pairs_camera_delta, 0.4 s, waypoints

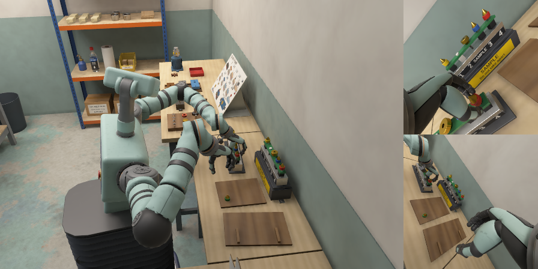R 64 113 1037, 1 83 55, 90 -25 36, 42, tips 13 12 105, 18 66 105, 3 67 105. L 169 90 1496, 1 84 55, -99 8 -11, 28, tips 12 -19 104, 18 -60 105, 3 -60 105. Base. Camera 1002, -1 -83 -55

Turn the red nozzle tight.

R: position x=+0 y=+0 z=+0 rotation rx=+0.1 ry=+0.0 rz=+0.0 grip=+1 thumb thumb_x=+0 thumb_y=-1 thumb_z=+0 index index_x=+0 index_y=+0 index_z=+0 middle middle_x=+0 middle_y=+0 middle_z=+0 | L: position x=+1 y=-1 z=-1 rotation rx=-0.4 ry=-28.2 rz=-18.8 grip=+1 thumb thumb_x=+0 thumb_y=+0 thumb_z=+0 index index_x=+0 index_y=+0 index_z=+0 middle middle_x=+0 middle_y=+1 middle_z=+1
